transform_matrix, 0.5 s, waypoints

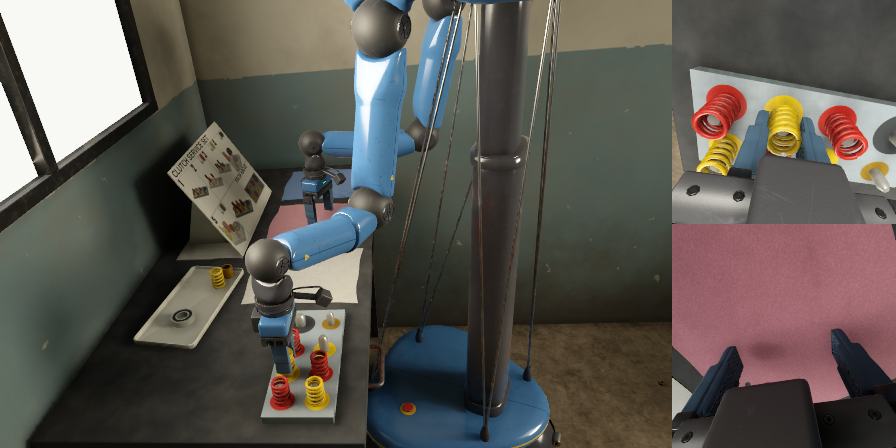R 390 10 830, 0 0 -100, 0 -100 0, 94. L 148 604 855, 0 0 -100, 37 -93 0, 31. Base. Camera -333 1206 1545, 43 -77 -48, -89 -44 -9
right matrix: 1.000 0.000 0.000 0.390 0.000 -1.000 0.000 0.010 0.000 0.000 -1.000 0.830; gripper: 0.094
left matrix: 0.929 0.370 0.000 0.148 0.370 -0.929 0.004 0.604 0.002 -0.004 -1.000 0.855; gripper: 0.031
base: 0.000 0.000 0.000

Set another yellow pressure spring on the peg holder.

left matrix: 0.929 0.370 0.001 0.148 0.370 -0.929 0.006 0.604 0.003 -0.005 -1.000 0.844; gripper: 0.026
